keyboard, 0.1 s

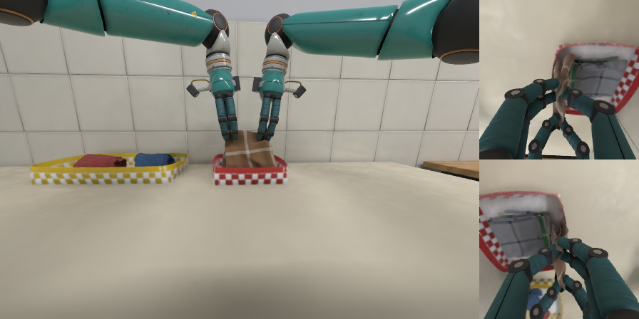R 61 24 419, -14 99 -3, 4 -3 -100, 0, tips 0 -7 146, 12 5 147, -12 6 148. L -23 24 412, 16 99 -1, -4 1 100, 0, tips 0 8 143, 12 -8 144, -12 -8 145. Base. Head -3 12. Camera 936, 0 21 98, 100 0 0

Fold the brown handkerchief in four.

R> d1 f3 s6 L> f4 s5
